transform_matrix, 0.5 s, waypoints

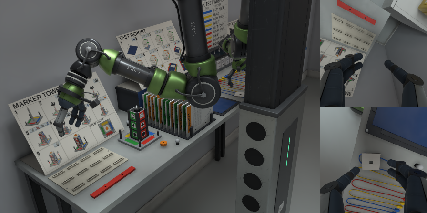R 295 -568 58, 1 1 -100, 90 43 1, 64, tips 0 -41 145, 12 40 147, -12 40 147. L 330 466 263, 29 11 -95, -35 94 0, 49, tips 0 34 145, 12 -33 147, -12 -33 147. Base. Camera -462 914 715, 61 -67 -43, -76 -65 -6
right matrix: -0.431 0.902 0.007 0.295 0.902 0.431 0.012 -0.568 0.008 0.012 -1.000 0.058; gripper: 0.064; thumb: 0.000 -0.041 0.145; index: 0.012 0.040 0.147; middle: -0.012 0.040 0.147
left matrix: -0.890 -0.350 0.292 0.330 -0.333 0.937 0.109 0.466 -0.312 0.000 -0.950 0.263; gripper: 0.049; thumb: 0.000 0.034 0.145; index: 0.012 -0.033 0.147; middle: -0.012 -0.033 0.147
base: 0.000 0.000 0.000

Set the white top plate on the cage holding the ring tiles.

right matrix: -0.317 0.949 -0.003 0.288 0.949 0.317 0.000 -0.577 0.001 -0.002 -1.000 0.005
left matrix: -0.890 -0.351 0.292 0.329 -0.333 0.936 0.109 0.467 -0.312 0.000 -0.950 0.263
